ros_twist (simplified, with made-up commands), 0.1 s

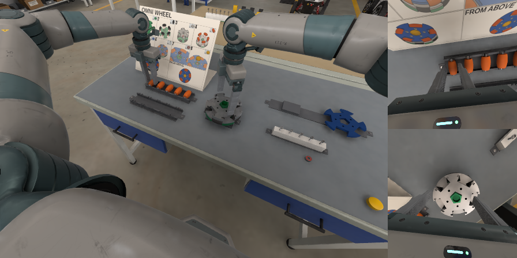R 603 140 88, 0 0 -100, -81 -59 0, 128. L 630 527 35, 0 0 -100, 0 -100 0, 35. Base. Camera 122 37 524, 54 27 -80, 45 -89 0

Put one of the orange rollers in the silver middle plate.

right_twist: {linear: {x: 0.071, y: -0.182, z: 0.065}, angular: {x: -0.01, y: 0.01, z: 0.19}}
right_gripper: {position: 0.128}
left_twist: {linear: {x: 0.000, y: 0.000, z: 0.000}, angular: {x: 0.00, y: 0.00, z: 0.00}}
left_gripper: {position: 0.000}
cmd_vel: {linear: {x: 0.000, y: 0.000}, angular: {z: 0.00}}
